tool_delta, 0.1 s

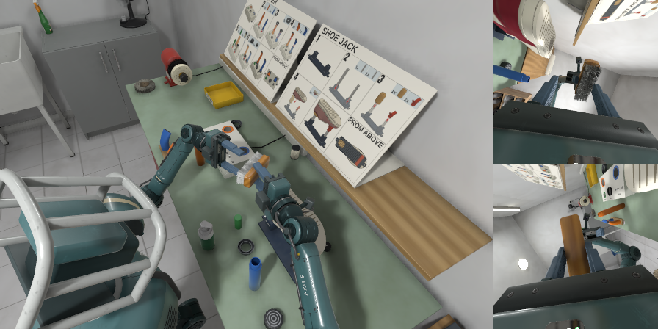R 30 592 530, -43 10 90, -6 99 -13, 36. L -22 631 607, 74 -4 -67, 7 -99 13, 65. Base. Camera 1749, 0 72 69, 100 0 0

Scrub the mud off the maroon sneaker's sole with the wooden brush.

R505504497487503491490 L487466496500500500500 B500500500
